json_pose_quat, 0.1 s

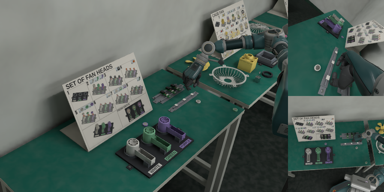R 487 -313 61, 1 0 -100, 40 92 1, 13, tips 17 26 106, 18 64 108, 6 43 74, -10 40 66, -21 39 60. Base. Camera 242 1186 1035, 26 -78 -57, -93 -36 7
{"arm": {"position": [0.487, -0.313, 0.061], "rotation": [0.004, 0.204, 0.979, 0.003], "gripper": 0.013, "thumb": [0.017, 0.026, 0.106], "index": [0.018, 0.064, 0.108], "middle": [0.006, 0.043, 0.074], "ring": [-0.010, 0.040, 0.066], "little": [-0.021, 0.039, 0.060]}, "base": [0.000, 0.000, 0.000]}

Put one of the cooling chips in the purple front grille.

{"arm": {"position": [0.486, -0.331, 0.044], "rotation": [0.004, 0.175, 0.985, 0.003], "gripper": 0.010, "thumb": [0.018, 0.028, 0.107], "index": [0.018, 0.063, 0.107], "middle": [0.006, 0.043, 0.075], "ring": [-0.010, 0.040, 0.067]}}
